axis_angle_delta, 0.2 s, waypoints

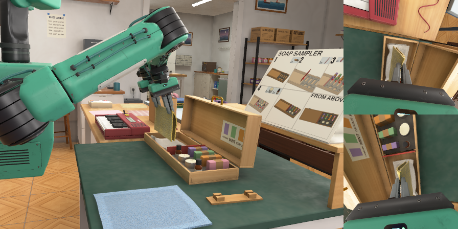R 581 148 187, 33 0 -95, -95 1 -33, 4. L 582 314 186, 32 -1 -95, 95 -1 32, 4. Base. Camera 154 -957 379, 36 92 -17, 93 -36 5

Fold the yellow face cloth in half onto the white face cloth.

right position: 3.4 0.1 -0.3; rotation: 0.02 -1.00 0.00 3.1; gripper: 0.3
left position: 3.3 0.2 -0.4; rotation: 0.02 -1.00 0.00 3.1; gripper: 0.2
base: 0.0 0.0 0.0
